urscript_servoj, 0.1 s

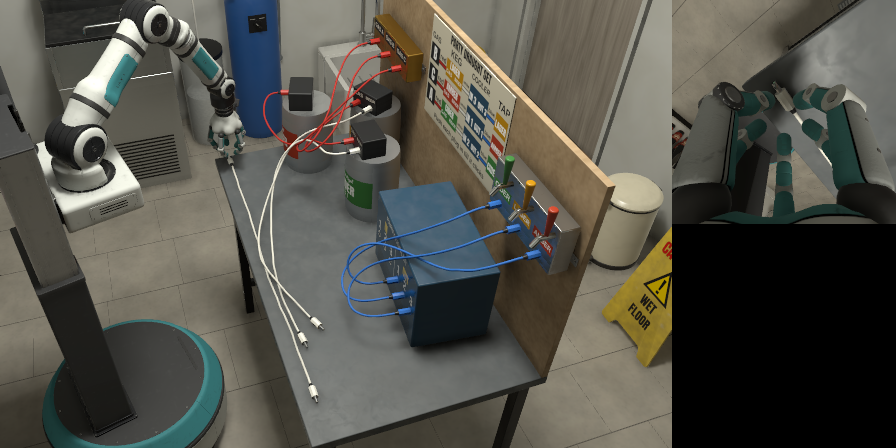R joints -26 49 98 6 30 122, 558 254 70, 3 7 -100, -19 -98 -7, 42, tips 0 -29 146, 28 -9 147, 17 23 147, -17 23 147, -27 -9 146. Torso joints 753. Base. Camera -143 -1522 1452, 39 62 -68, 85 -53 0
servoj([-0.4477, 0.8581, 1.7127, 0.0984, 0.5193, 2.1289])
rq_move(188)
set_thumb([0.000, -0.029, 0.146])
set_index([0.028, -0.009, 0.147])
set_middle([0.017, 0.023, 0.147])
set_ring([-0.017, 0.023, 0.147])
set_little([-0.027, -0.009, 0.146])
set_torso([0.753])
set_base([0.000, 0.000, 0.0000])

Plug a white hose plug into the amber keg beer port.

servoj([-0.4461, 0.8808, 1.6954, 0.1061, 0.5227, 2.1709])
set_middle([0.017, 0.023, 0.146])
set_ring([-0.017, 0.023, 0.146])
